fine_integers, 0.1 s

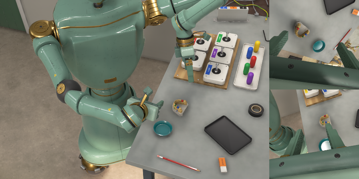R 510 99 197, -63 61 -48, 70 71 0, 50. L 418 279 203, 35 2 -94, 90 -28 33, 110. Camera 1332 -168 1157, -68 16 -72, 29 96 -5
51025,9881,19740,-7957,-19509,-4738,5023,41757,27941,20322,23235,17531,4411,11000

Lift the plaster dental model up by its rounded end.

51030,9867,19726,-7963,-19500,-4743,5023,40912,26026,16610,25724,15639,3185,11000
